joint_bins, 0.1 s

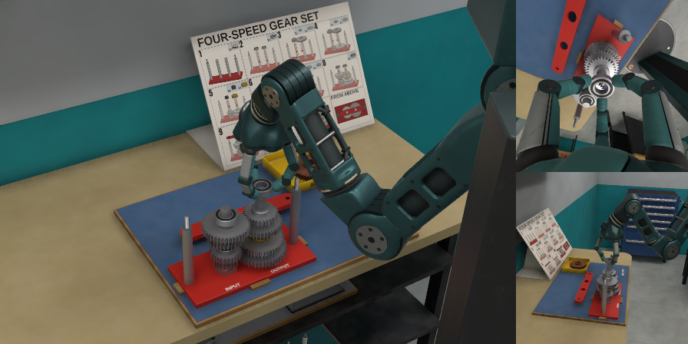R joints -59 23 121 -19 -107 -163, 321 335 191, 0 0 -100, -87 -50 0, 35, tips 0 -26 151, 22 13 151, -22 13 151. Torso joints 758. Base. Camera -778 336 989, 82 0 -58, 2 -100 2

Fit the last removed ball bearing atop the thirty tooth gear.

128 125 126 129 132 129 35 128 128 128 128 128 128 128 128 128 128 128 128 128
